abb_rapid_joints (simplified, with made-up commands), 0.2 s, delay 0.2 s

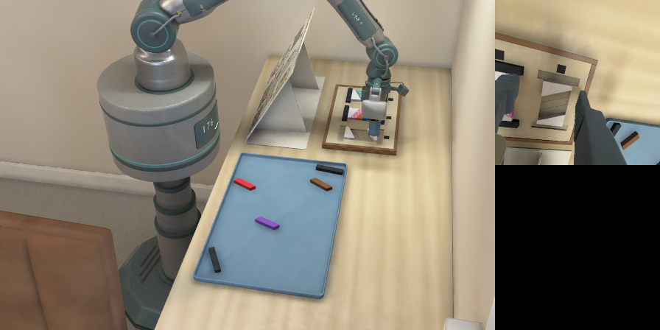R joints -21 57 87 -11 37 -159, 612 188 845, 2 -12 -99, 14 -98 12, 85. Torso joints 263. Base. Camera 958 -1368 1992, -35 70 -63, 91 41 -5
MoveAbsJ [-20.6,57.3,87.1,-11.2,37.2,-158.8], v10, fine, tool0;
g_MoveTo 85.2;
Set_torso [263.1];
Set_base [0.0,0.0,0.0];

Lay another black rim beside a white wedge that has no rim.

MoveAbsJ [-16.2,53.3,93.8,-8.0,36.4,-136.0], v200, fine, tool0;
Set_base [0.0,0.2,0.0];
